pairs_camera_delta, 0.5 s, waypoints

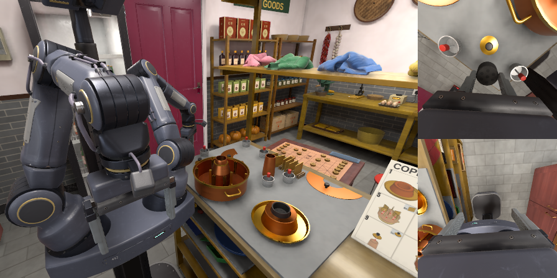R -123 155 362, 1 92 39, -79 24 -56, 110. L -108 45 1145, 0 92 40, -31 38 -87, 51. Base. Camera 1458, -1 -92 -40

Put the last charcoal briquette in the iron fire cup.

R: position x=+0 y=+0 z=+0 rotation rx=+0.1 ry=+0.0 rz=+0.0 | L: position x=+72 y=-44 z=-116 rotation rx=-0.2 ry=+0.1 rz=+0.0 grip=-11 | base forward=+0 left=+0 turn_left=+0.0
